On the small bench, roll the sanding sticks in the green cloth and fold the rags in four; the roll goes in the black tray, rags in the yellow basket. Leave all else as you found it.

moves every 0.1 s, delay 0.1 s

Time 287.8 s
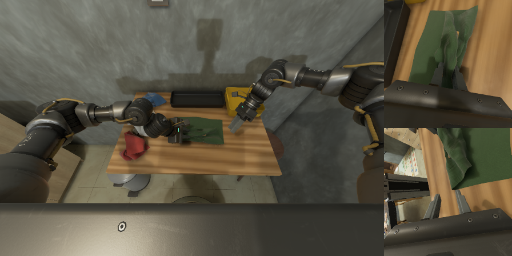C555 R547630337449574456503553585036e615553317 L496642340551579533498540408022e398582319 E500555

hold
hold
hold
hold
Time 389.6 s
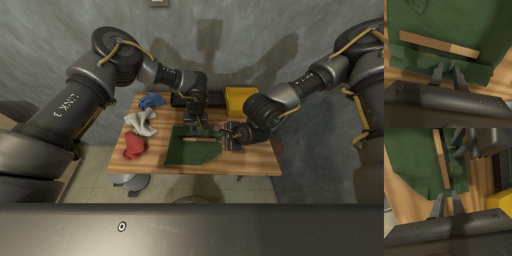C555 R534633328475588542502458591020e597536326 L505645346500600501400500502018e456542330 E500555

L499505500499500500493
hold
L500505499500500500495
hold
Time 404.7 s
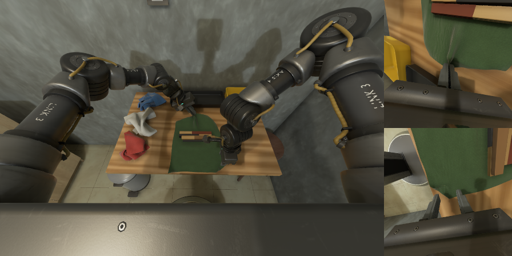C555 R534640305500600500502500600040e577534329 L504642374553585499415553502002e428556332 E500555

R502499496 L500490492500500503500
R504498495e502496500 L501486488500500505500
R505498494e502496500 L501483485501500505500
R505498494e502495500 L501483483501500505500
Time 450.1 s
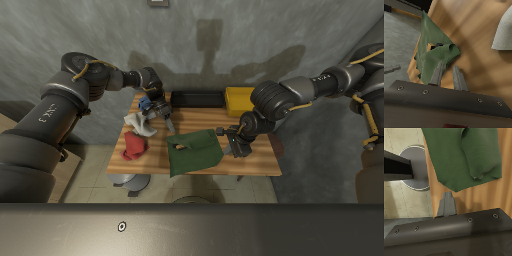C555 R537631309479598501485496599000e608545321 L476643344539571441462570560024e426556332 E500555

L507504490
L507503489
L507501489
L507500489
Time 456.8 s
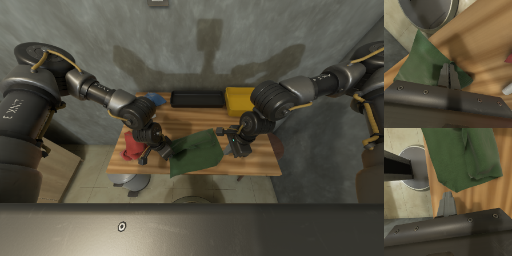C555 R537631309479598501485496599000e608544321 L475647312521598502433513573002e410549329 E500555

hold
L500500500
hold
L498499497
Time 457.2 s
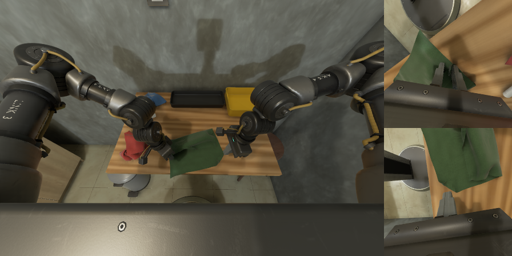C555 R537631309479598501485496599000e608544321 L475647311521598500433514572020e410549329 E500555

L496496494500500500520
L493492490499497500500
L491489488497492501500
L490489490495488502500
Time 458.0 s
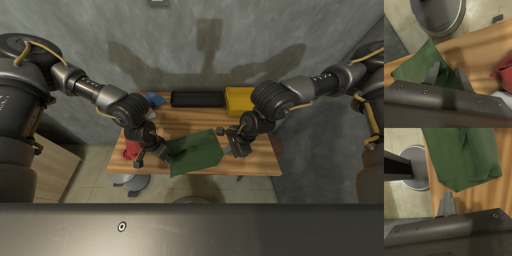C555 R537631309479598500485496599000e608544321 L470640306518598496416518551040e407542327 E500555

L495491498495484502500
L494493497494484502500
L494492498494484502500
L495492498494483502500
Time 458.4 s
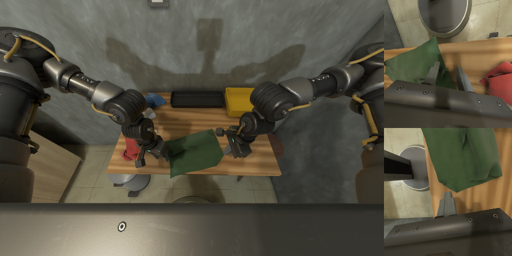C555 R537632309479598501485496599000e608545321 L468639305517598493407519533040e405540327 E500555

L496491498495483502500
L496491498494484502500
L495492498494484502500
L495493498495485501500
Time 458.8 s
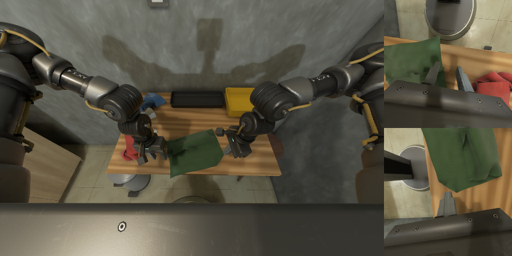C555 R537632309479598501485496599000e607545322 L466635305517598488402517507040e402537325 E500555

L496494498496487501500
L498495499497491501500
L499497499498495501500
L499498500
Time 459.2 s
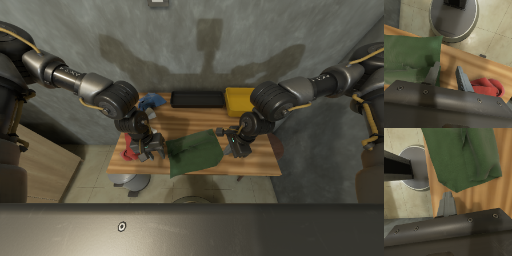C555 R537632309479598501485496599000e608545322 L465633304517598487402516493040e400536324 E500555

L499499500499499500500
hold
L500500500500500500500
hold
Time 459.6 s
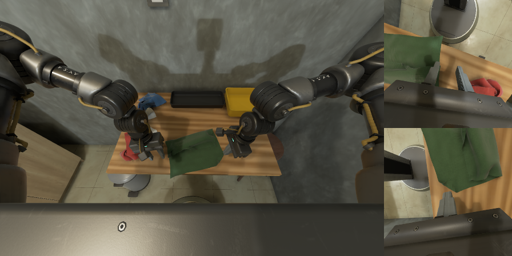C555 R537632309479598501485496599000e608545321 L464633304517597486402516491040e399536324 E500555

R499501500500500499540 L502500502501500500540
R497503500 L505501505501499501540e510496502
R492505499500499497500 L511501511501497502540
R488509499500498495500 L518501517502495503540
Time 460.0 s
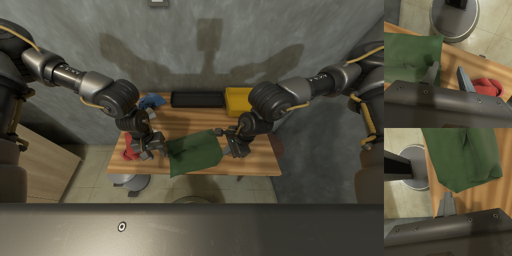C555 R536632309480598501485496599004e606544322 L466632306516598487402515491052e401534325 E500555

R484511499500497494500 L523500522502494504531
R483513498500497493500 L525502524503494505500
R482513498500497493500 L526502526503494505500
R482513498501497493500 L526501525503494505500
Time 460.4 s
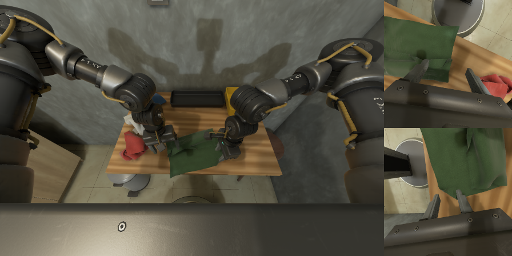C555 R530636308489599500481498598040e593545327 L475633314511599491402510483090e413532328 E500555

R482513498501497493500 L526501525503493504500
R483514498500497493500e457502506 L526501525503493504500
R487517498500498495500e463500503 L525502526504493505500
R492520499500499497500e476503502 L526502526504493505500
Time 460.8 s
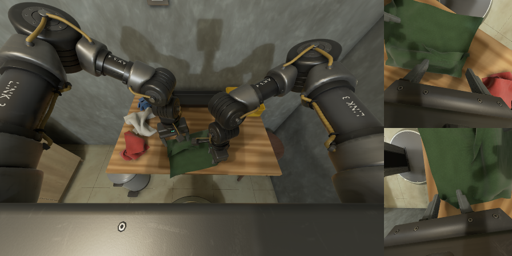C555 R523642307498600500477500597040e576548331 L485633324506600496403505475090e427532330 E500555

R497520500 L525506525503494504500
R499516500 L523511525502495503500
R500512500 L517519522502497502500
R499507500 L512524520
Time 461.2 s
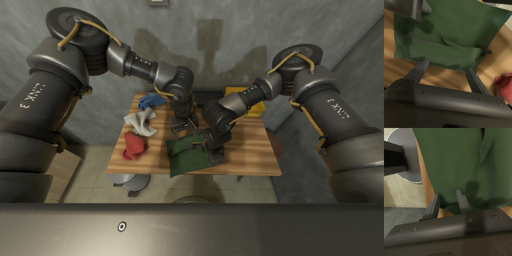C555 R521649307500600500477500597040e569551332 L494637334501600499406500467090e440534331 E500555

R499504500 L508523514501500500500e514516501
R500503500 L505518510
R500502500 L503511505
L501508502
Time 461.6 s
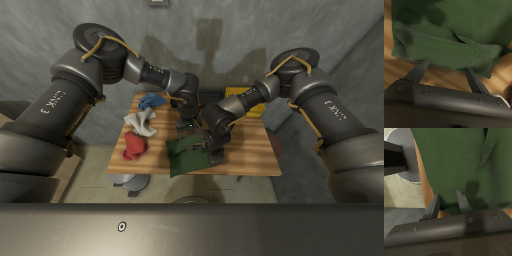C555 R521651307500600500477500597040e569553331 L497645340500600500406500467090e447541331 E500555

L500505501
L500503500
L500502500
hold
L500501501
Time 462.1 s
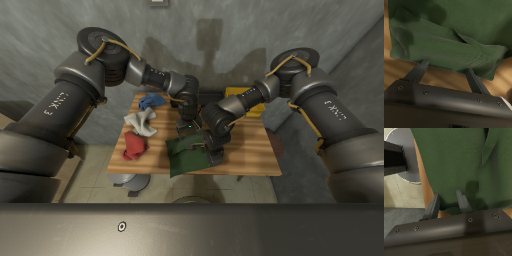C555 R521651308500600500477500597040e569553332 L497647340500600500406500467090e447543332 E500555

L499501502
L499501504
L498501505
L498501507
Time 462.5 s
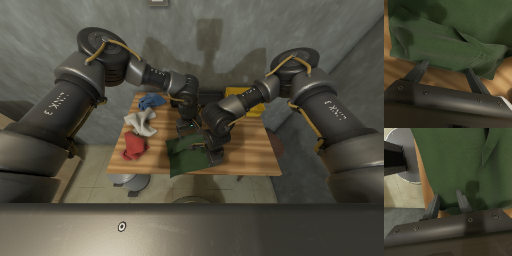C555 R521651308500600500477500597040e569553332 L497647341500600500406500467090e447543331 E500555

L497501507
L497501507
L497501507
L498501506
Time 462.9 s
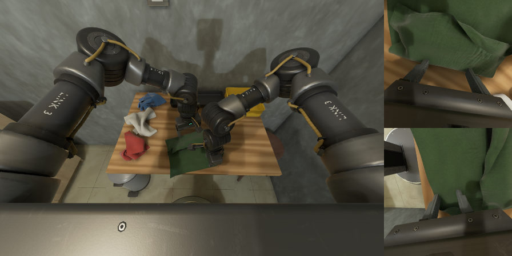C555 R521651308500600500477500597040e569553332 L496647343500600500406500467090e447543332 E500555

L498501504
L499499503
L499497501
L500492501
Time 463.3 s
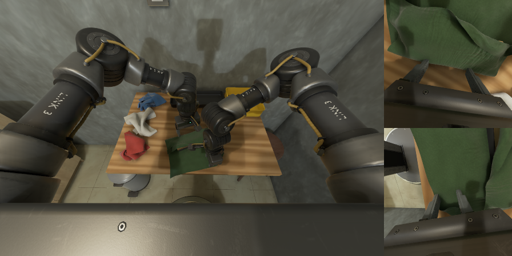C555 R521651307500600500477500597040e569553332 L496647345500600500406500467090e446543332 E500555

L500487500
L500484501
L500484501
L500487500
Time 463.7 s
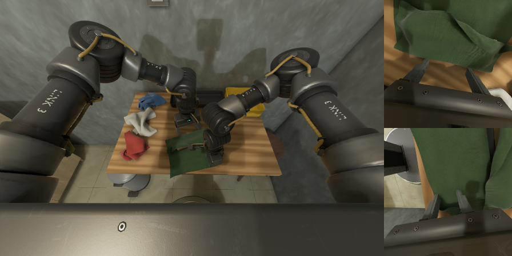C555 R521651307500600500477500597040e569553332 L496642345500600501406501467090e445540331 E500555

L500492500
L500496500
L500498501
hold
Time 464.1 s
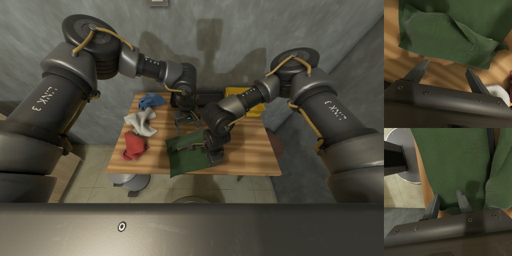C555 R521651307500600500477500597040e569553332 L496639345500600500406500467090e445537331 E500555

hold
hold
L499500498500500499460
L498501496500500498460
L497502492500500495460
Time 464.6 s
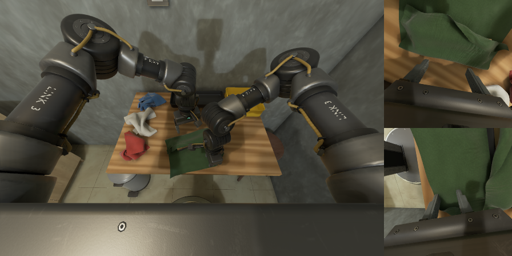C555 R521651307500600500477500597040e569553332 L495638345501600501406501467088e444537331 E500555

L495503488500500492460
L493503486500499491460
L493503485500499491468e470503500
L494503485500500491500
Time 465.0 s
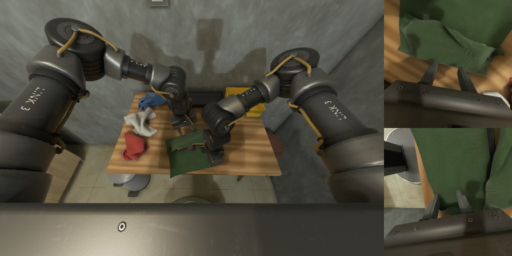C555 R521651307500600500477500597040e570553332 L493639340511599501407511466041e435538332 E500555

L494503485500500491500
L496503484500500492500
L498503483500500495500
L503502483500500497500
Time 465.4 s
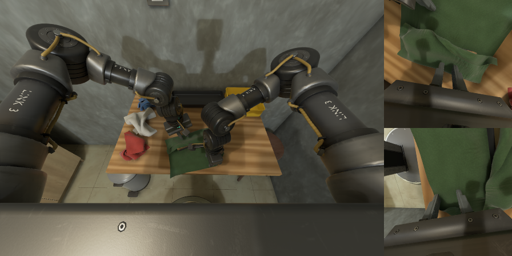C555 R521650307500600500477500597040e570553332 L492641334522597501408521466020e424541331 E500555

L505501484
L506501483
L506500483
L506501483
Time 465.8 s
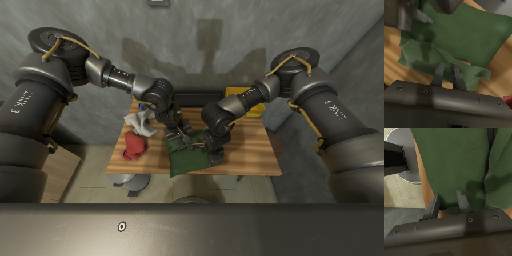C555 R521650307500600500477500597040e569553332 L493641327524597501409523466020e423542331 E500555

L506501484501500499500
L506503486503498495500
L506504488506497492500
L506506489507497489500
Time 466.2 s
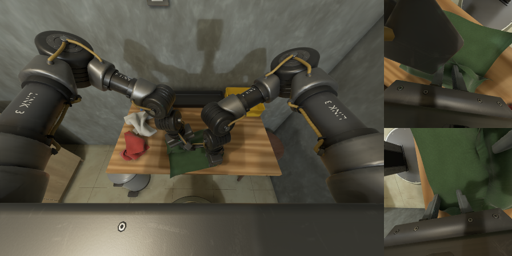C555 R521650308500600500477500597040e569553332 L495641321528596504410527465020e425544332 E500555

L506508491508497489480
L507509496509497490500
L509510499509498492500e494523499
L511512503509500493500e496523498
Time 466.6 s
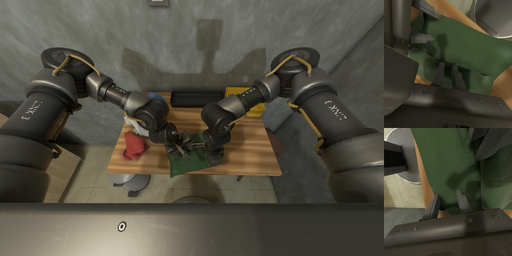C555 R521650307500600500477500597040e570553332 L498644318540590516416543466010e420552331 E500555

L510512506508500495500e495525498
L505509510505500497500e492519497
L501504513503500498500e492508497
L499501513502501499500
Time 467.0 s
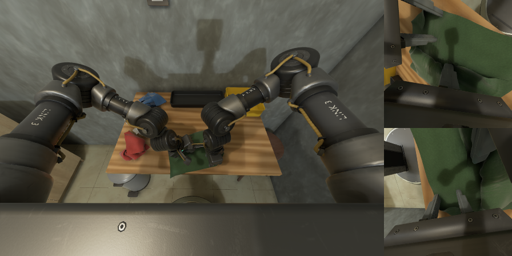C555 R521651307500600500477500597040e569553331 L501649322546586524419551471000e417561330 E500555

L498500510501502500500
L497500509501503501500
L497500510501503501500
L497500509502503501500
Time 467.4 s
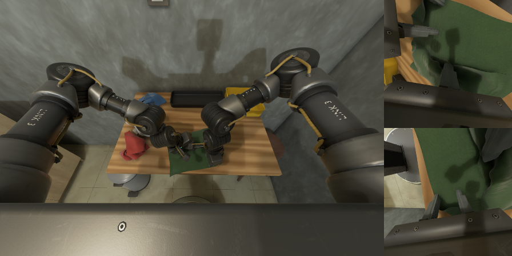C555 R521651308500600500477500597040e569553332 L500649325546585524418551474000e415561330 E500555

L497500509
L497500509501502500500
L498500509501502500500
L498500506501502501500
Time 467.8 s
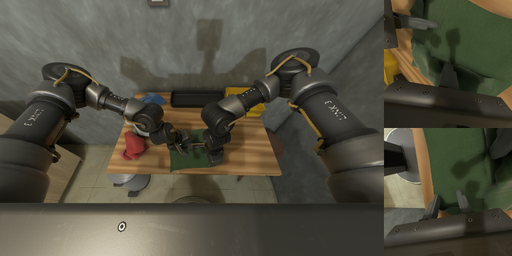C555 R521651308500600500477500597040e569553332 L499649328546585524417551477000e413561329 E500555

L499500504501501501500
hold
hold
hold
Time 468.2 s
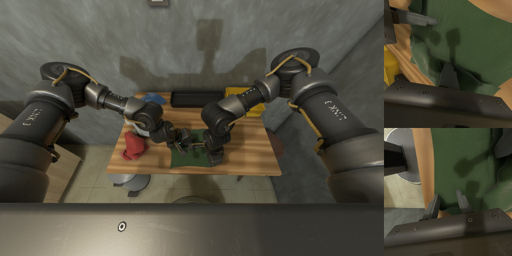C555 R521651308500600500477500597040e569553332 L499649330546585524417551479000e413560329 E500555

hold
hold
L500499498
L501497494500500500530
L500493488498498500500
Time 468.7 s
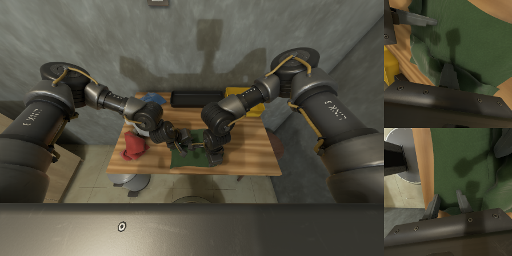C555 R521651308500600500477500597040e569553332 L499648329546585524417551479000e413560329 E500555

L499490484496496500500
L493488484492493501500
L489488487489491501500
L486487489487489502500
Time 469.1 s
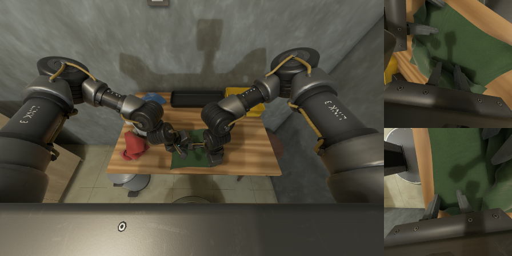C555 R521651308500600500477500597040e569553332 L497644323544587521418549470030e414557330 E500555

L485488488486489502500
L485487488486489502500e494479499
L485488489486489501500e492481498
L487490490488488502500
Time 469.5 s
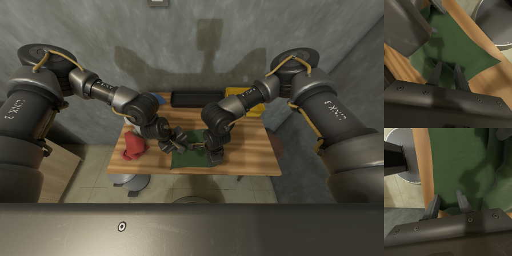C555 R521651307500600500477500597040e569553332 L491640319539591511423539449030e412550329 E500555

L488493491489487503510
L490495492491486504500
L491498493492485504500
L492500494492485505500
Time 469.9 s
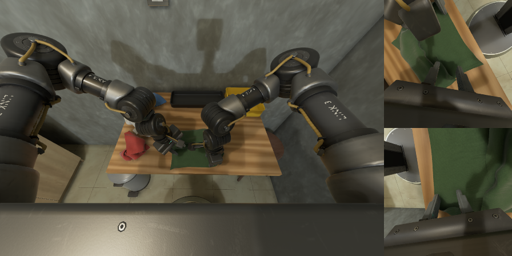C555 R521651308500600500477500597040e569553332 L486637315534594505435527429040e411543329 E500555

L493501495493485505500
L494502495494485505500
L494503495495484505500
L494503495495484506500
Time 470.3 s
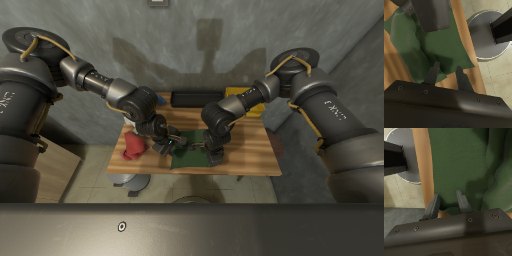C555 R521651308500600500477500597040e569553332 L484637313527596503450516415040e414541330 E500555

L494503495495485506500
L495502495495486505500
L495502496495488504500
L496502497496491503500
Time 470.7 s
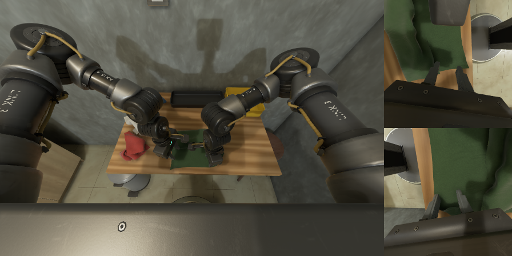C555 R521651308500600500477500597040e569553332 L482638311520598501466508406040e418540330 E500555

L498501499498494502500
hold
L500500500
hold
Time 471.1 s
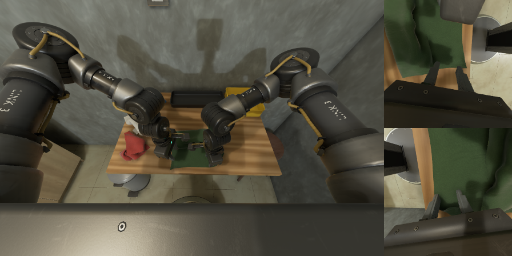C555 R521651308500600500477500597040e569553332 L481639311518598500472505404040e419540330 E500555

hold
L501499502500503501540e504495500
L502497505500506501540e504492500
L504495511501510502540
L505493515502514502540
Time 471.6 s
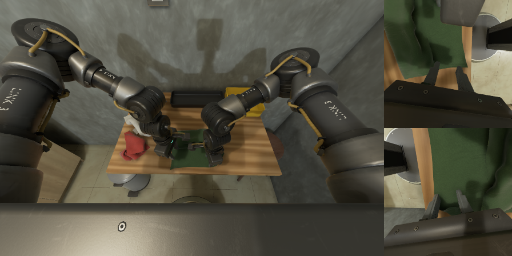C555 R521651308500600500477500597040e569553332 L481638312517599499467505406046e420538330 E500555

L506493518503517503530
L506491519503518503500
L506492519502518504500
L506492520502519504500
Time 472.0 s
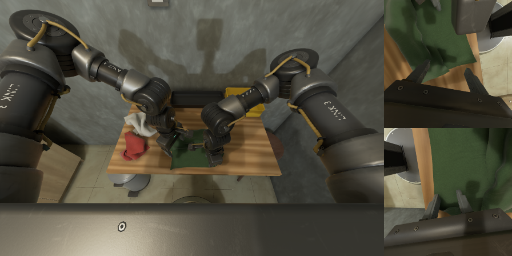C555 R521651308500600500477500597040e569553332 L483635319513599499446506416084e424535330 E500555

L507493520502519503500
L507494519502518503500
L508497520502518503500
L510500520502519503500
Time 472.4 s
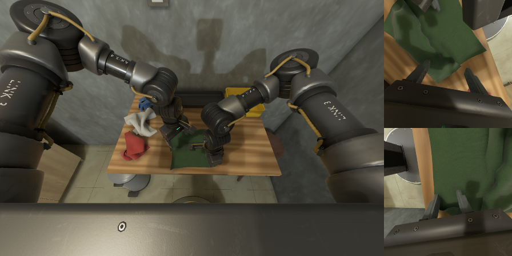C555 R521651308500600500477500597040e569553332 L486633326507600499426505432084e428531330 E500555

L511503521502519502500
L511505520501519502500e522497499
L511506520501518502500e522499499
L512507521501518502500
